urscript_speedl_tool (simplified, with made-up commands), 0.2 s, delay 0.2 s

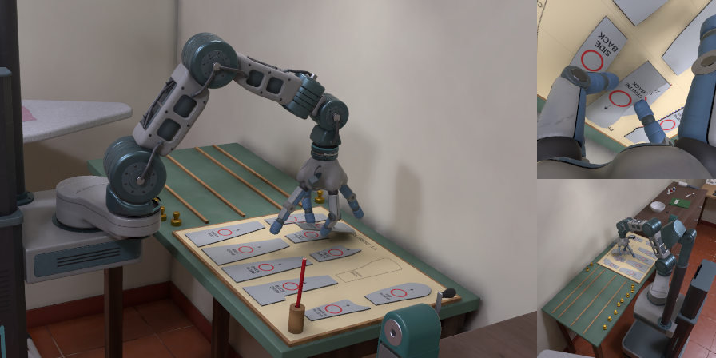R 159 720 1636, 0 100 1, -50 0 87, 37, tips 0 -27 158, 112 0 148, 0 28 158, -112 0 148. Base. Camera 770, 2 35 93, 100 -7 0

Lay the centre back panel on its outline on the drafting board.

speedl(in_tool([-0.009, -0.235, 0.009, 0.00, 0.01, -0.04]), a=5)
rq_move(221)
set_thumb([0.000, 0.000, 0.000])
set_index([0.000, 0.000, 0.000])
set_middle([0.000, 0.000, 0.000])
set_ring([0.000, 0.000, 0.000])
set_base([0.000, 0.000, 0.00])
